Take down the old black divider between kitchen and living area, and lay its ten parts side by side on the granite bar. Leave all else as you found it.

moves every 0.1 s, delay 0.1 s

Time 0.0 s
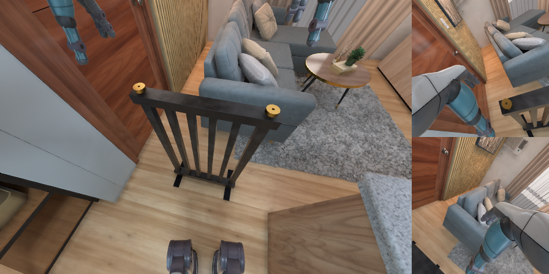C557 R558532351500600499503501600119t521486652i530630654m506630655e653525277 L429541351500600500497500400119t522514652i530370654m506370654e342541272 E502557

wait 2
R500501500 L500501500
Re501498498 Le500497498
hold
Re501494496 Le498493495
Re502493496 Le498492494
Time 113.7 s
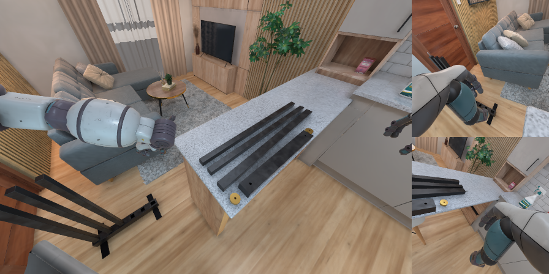C546 R687599339500600500534500594075t522510653i530605655m506606655e663557201 L432641356500597525600501496044t521474653i530410654m506410655e359547316 E520546

L447534483506480504500
L449536483507481505500e488509485
L451538483507482505500e493508490
L453540483508482506500
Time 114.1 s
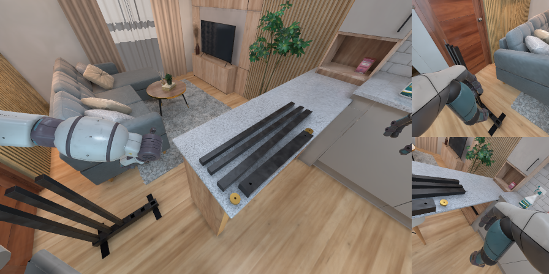C546 R687599339500600500534500594075t522510653i530605655m506606655e664557201 L412653350489594531598504521044t521474653i530410654m506410655e354550310 E520546

L454542482509483507500
L455544481509484508500
L457546480510486509500
L459546479512487509500
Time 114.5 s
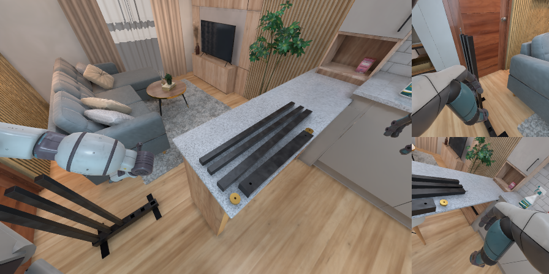C546 R687599339500600500534500594075t522510653i530605655m506606655e663557201 L391670343472588538589508545044t521474653i530410654m506410655e353555308 E520546

L460548478513489510500e514526509
L461548477513491510500e517529510
L462549476514492511500
L463550474515493510500
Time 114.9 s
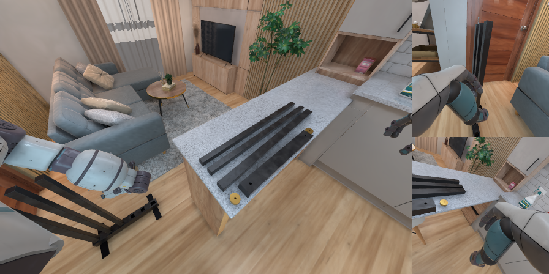C546 R687599339500600500534500594075t522510653i530605655m506606655e663557201 L373690335454575548579510560044t521474653i530410654m506410655e358567311 E520546

L464550472515495510500
L464549470515497510500
L464548468515498509500e523549493
L465547467515499508500e523549488
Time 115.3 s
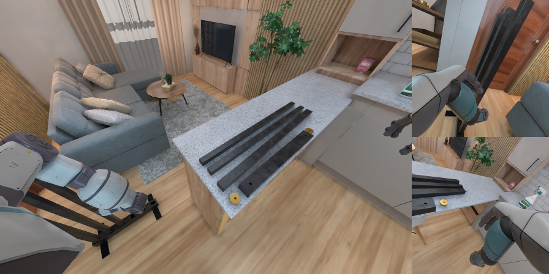C546 R687599339500600500534500594075t522510653i530605655m506606655e663557201 L357710325440555558573507568044t521474653i530410654m506410655e367586311 E520546

L466544468513499506500e520546484
L467539469510499504500
L473530479505499502500
L480520489
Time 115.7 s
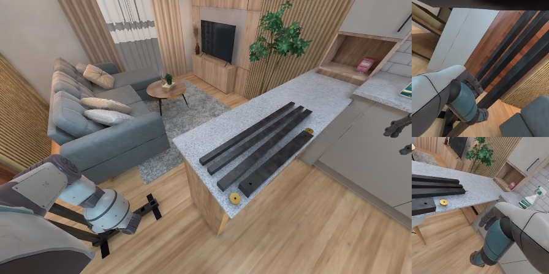C546 R687599339500600500534500594075t522510653i530605655m506606655e663557201 L342728312435536567572501570044t521474653i530410654m506410655e376606305 E520546

L489510497500500499500
hold
hold
hold
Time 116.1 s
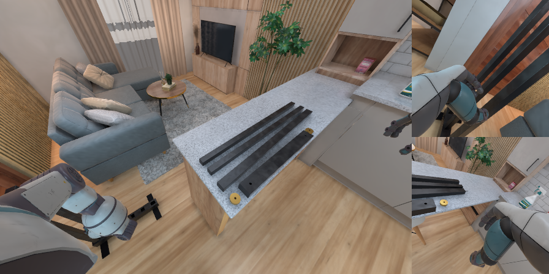C546 R687599339500600500534500594075t522510653i530605655m506606655e663557201 L336733309435534568572499569044t521474653i530410654m506410655e377610301 E520546

L495505507504502504500
L489510514509505509500
L486513517513507512500
L484511519514507512500
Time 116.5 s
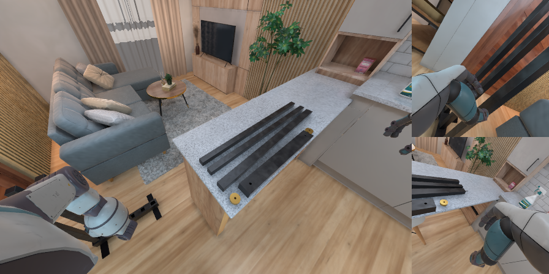C546 R687599339500600500534500594075t522510653i530605655m506606655e663557201 L333735313436523573575500566044t521474653i530410654m506410655e384620298 E520546

L486508517513507511500
L489505514511505509500t500498500m500502500
L494503507506503505500t500495500i500504500m500505500
Lm500505500
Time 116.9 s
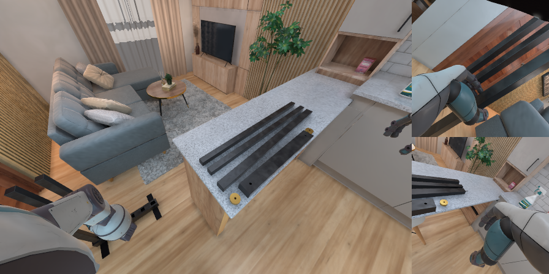C546 R687599339500600500534500594075t522510653i530605655m506606655e663557201 L329737320440502580580500560044t521474653i530410654m506410655e392631290 E520546

Lt500496500m500505500
Lt500497500i500504500m500505500
Lt500497500m500505499
Lt500497500i500503500m500505499
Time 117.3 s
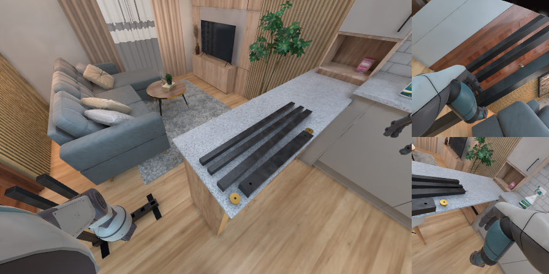C546 R687599339500600500534500594075t522510653i530605655m506606655e663557201 L328737320441500581581500559032t522468653i530415654m506417655e394632288 E520546

Lt500497500i500503500m500505500
Lt500501500i500503500m500500501
Li500503500m500499500
Li500504500
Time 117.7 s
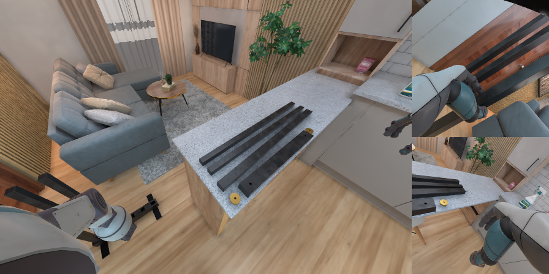C546 R687599339500600500534500594075t522510653i530605655m506606655e663557201 L328737320441500581581500559029t521468653i530419654m506419655e394632288 E520546

hold
Lt500499500i500499500m500501500
Lt501485497i499507498m500505498
Lt503470491i499516494m500510496
Lt504461486i499524491m501513495
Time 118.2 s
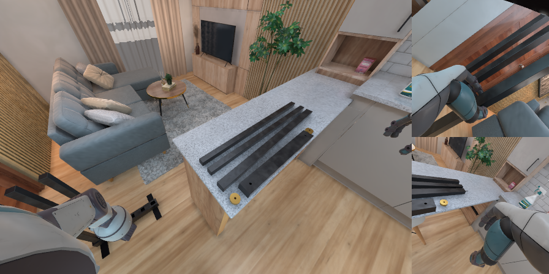C546 R687599339500600500534500594075t522510653i530605655m506606655e663557201 L328737320441500581581500559026t522466653i530420654m506419654e394632288 E520546

Lt504464486
Lt504464486i500524491m501514495
hold
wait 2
L500489501
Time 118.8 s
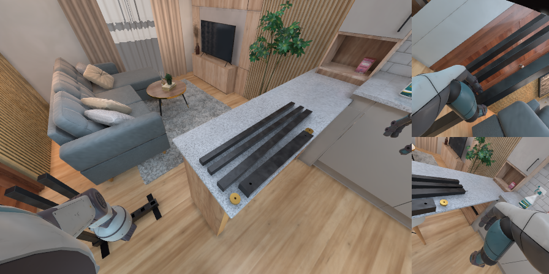C546 R687599339500600500534500594075t522510653i530605655m506606655e663557201 L328737320441500581581500559024t522464653i530421654m506420654e394632288 E520546

L500478501
L499467501
L501464502
L511460508500500500500
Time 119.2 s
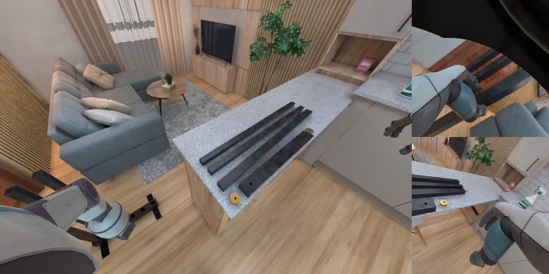C546 R687599339500600500534500594075t522510653i530605655m506606655e664557201 L329728320441501581581500559024t522464653i530421654m506420654e387624294 E520546

L524459516499500500500
L536456522494501497500e483454531
L542454525490501495500e481447530
L544451526486502492500e476441525
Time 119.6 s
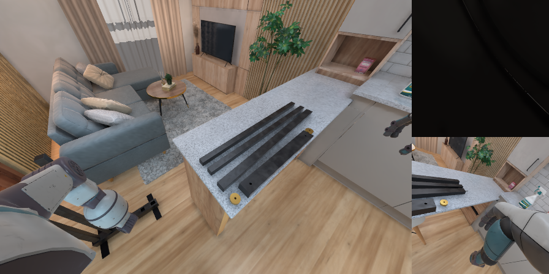C546 R687599339500600500534500594075t522510653i530605655m506606655e664557201 L340712326441509580581501559024t521464653i531421654m506420654e378607306 E520546

L544451525483502490500
L543448525482504489500
L544448524481505488500
L543448523481507488500
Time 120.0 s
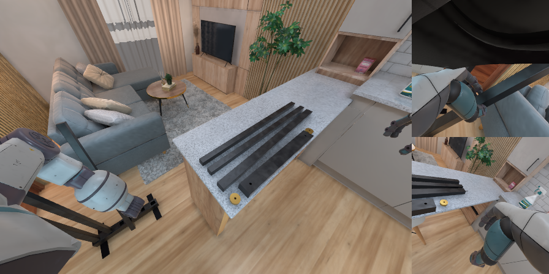C546 R687599339500600500534500594075t522510653i530605655m506606655e664557201 L361691337449542575583503555024t521464653i531421654m506420654e363575313 E520546

L543449523482509488500
L543450523483512489500e470461477
L544451522485514491500
L543451522486516493500
